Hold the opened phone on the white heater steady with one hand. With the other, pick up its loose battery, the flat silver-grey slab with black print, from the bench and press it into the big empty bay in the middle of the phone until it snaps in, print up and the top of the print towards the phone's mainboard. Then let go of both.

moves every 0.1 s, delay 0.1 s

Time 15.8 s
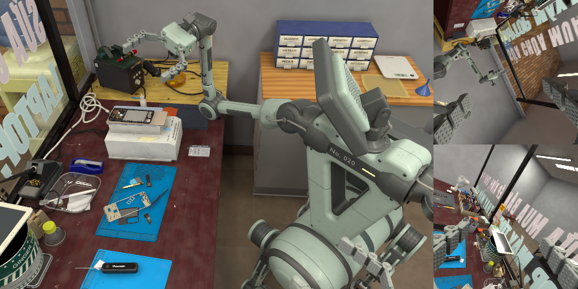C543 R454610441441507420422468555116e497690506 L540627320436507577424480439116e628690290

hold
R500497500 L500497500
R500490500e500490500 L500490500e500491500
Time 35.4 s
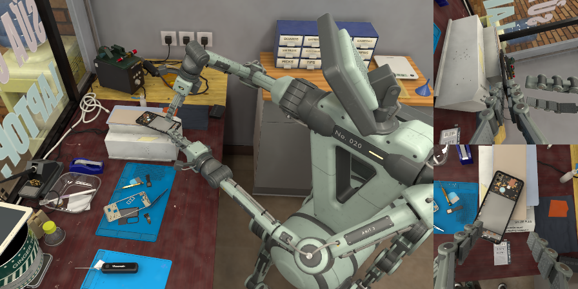C543 R467681488464593510528500596080e536674531 L464693470436500577500400500006e560694359

R537526501499487496500e547519499
R524537498500491497500
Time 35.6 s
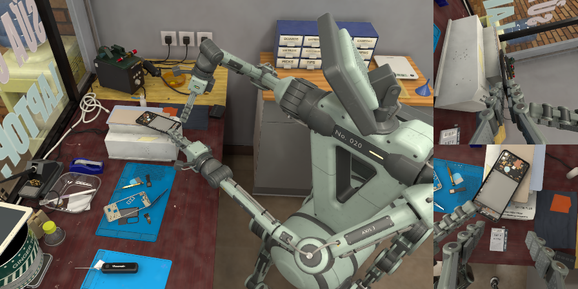C543 R477683489465594505516500599075e547677532 L464693470436500577500400500006e560694359

R512543496
R504544496500499499500
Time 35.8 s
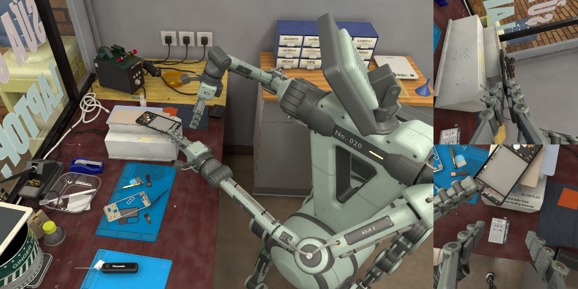C543 R483691488467594503508500600074e557682531 L464693470436500577500400500006e560695359

R500542495
R499533496
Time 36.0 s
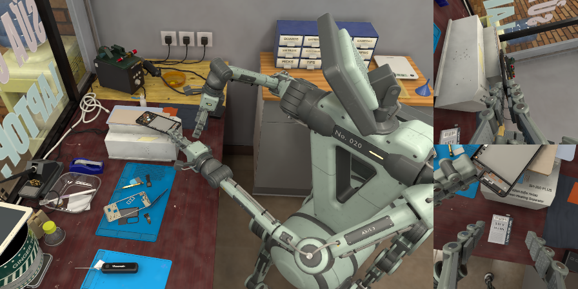C543 R484701487467595503507500600074e564684530 L464693470436500577500400500006e560695360

R499521497
R500511499
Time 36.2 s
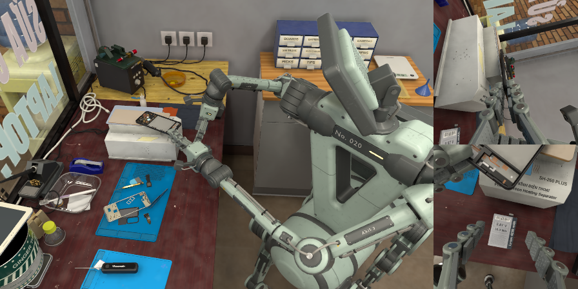C543 R484707486468595502507500600074e567686529 L464693470436500577500400500006e560695360

hold
hold
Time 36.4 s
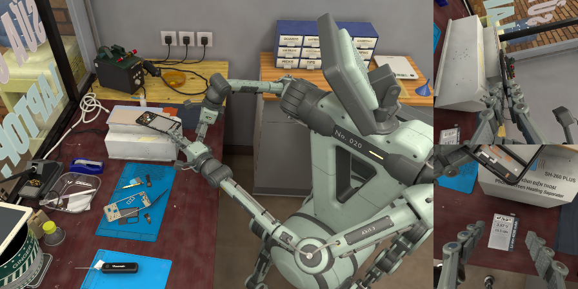C543 R483712486468595502507500600074e569687528 L464693470436500577500400500006e560695360

R500500500
R500505500
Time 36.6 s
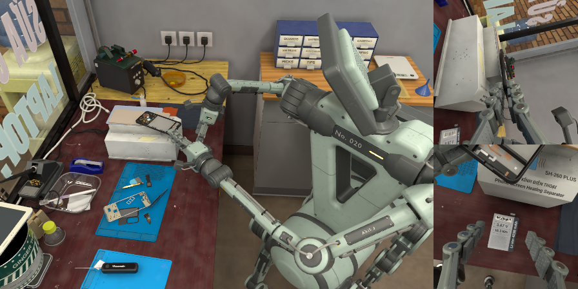C543 R483712486468595502507500600075e569687528 L464693470436500577500400500006e560695359

R500511500
R500519500e509510493
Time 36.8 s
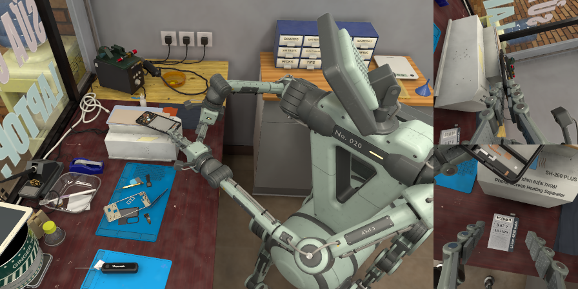C543 R483713486468595502507500600074e569687528 L464693470436500577500400500006e560695359

R500524500500499500500e511518487
R500521500e510515489
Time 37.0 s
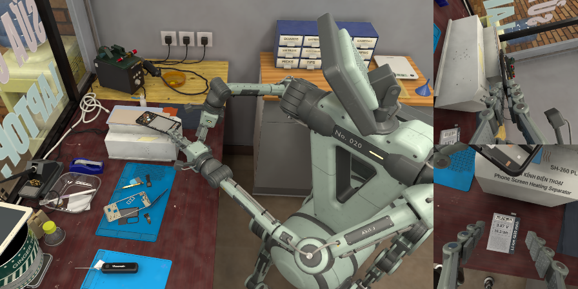C543 R483717486468595502507500600074e571689527 L464693470436500577500400500006e560695359

R500514499
R500510499
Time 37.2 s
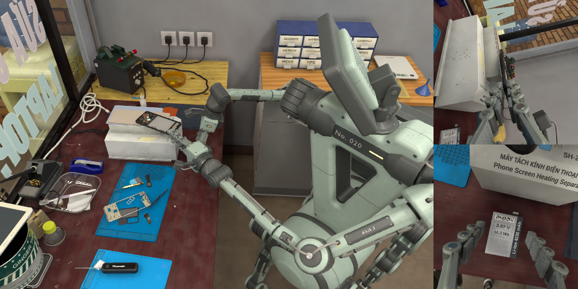C543 R483722486468595502506500600075e573692524 L464693470436500577500400500006e560695360

R500507500
R500504501
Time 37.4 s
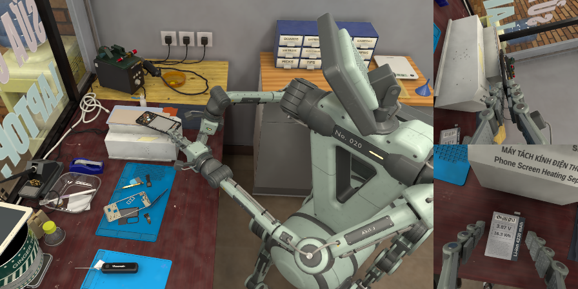C543 R483724486468595502506500600075e574693524 L464693470436500577500400500006e560695359

hold
hold
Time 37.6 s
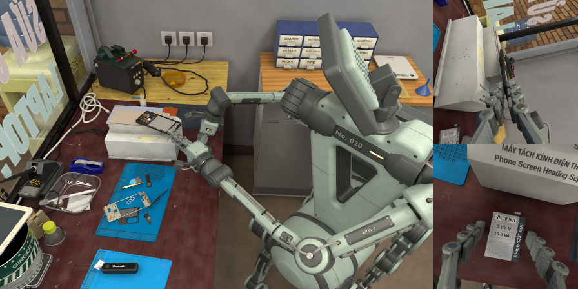C543 R483724486467594502506500600075e574693523 L464693470436500577500400500006e560695359

R500502500
R500500500500500500490
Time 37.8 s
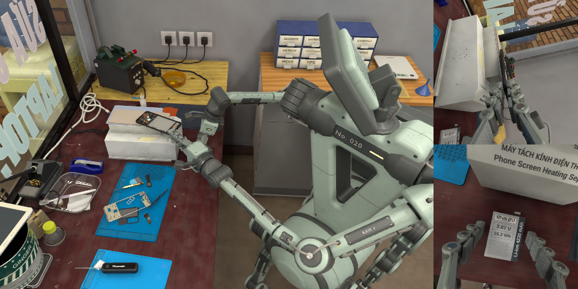C543 R483724486467594502506500600075e574693523 L464693470436500577500400500006e560695359

R500500501500500500490
R500500501500500500490
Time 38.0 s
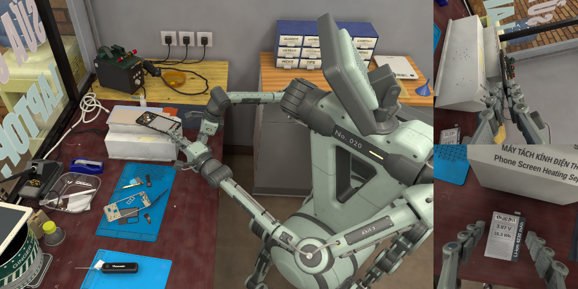C543 R483724486467594502506500600074e574693523 L464693470436500577500400500006e560695359

hold
R500501500500500500485
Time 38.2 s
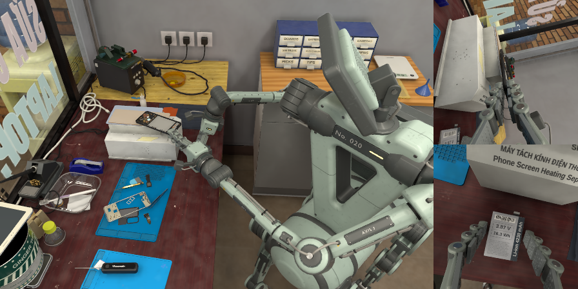C543 R483723486467594502506500600065e574693524 L464693470436500577500400500006e560695359

hold
R500502500
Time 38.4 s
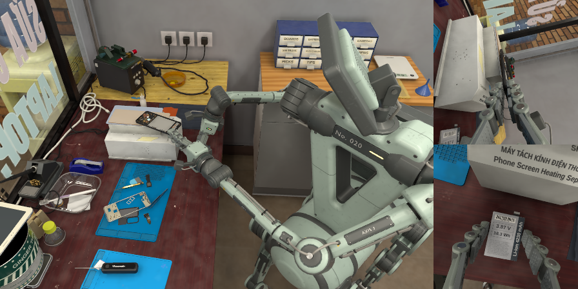C543 R483723486467594502506500600061e574693524 L464693470436500577500400500006e560695359

hold
R500502500
R500496501500500499492
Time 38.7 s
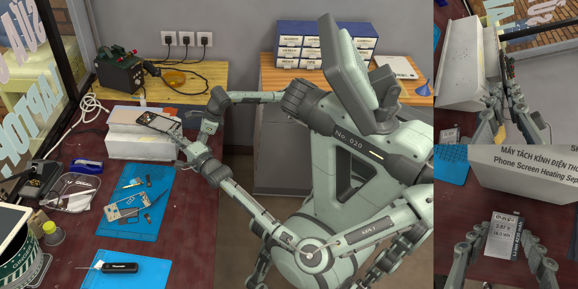C543 R483723486467594502506500600058e574693524 L464693470436500577500400500006e560695359

R501487502
R503472505
